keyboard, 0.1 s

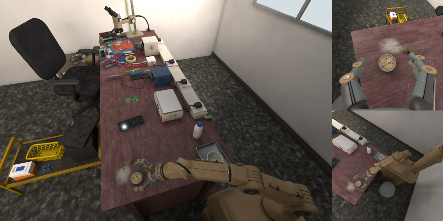R -112 652 232, -76 63 12, 4 -15 99, 88, tips 0 -52 122, 10 50 123, -10 51 123. Camera 715, 1 74 67, 100 -1 0

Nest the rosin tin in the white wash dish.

> a2 f10 w1 j1 x12 thumb 0 6 0 index 0 -5 0 middle 0 -6 0
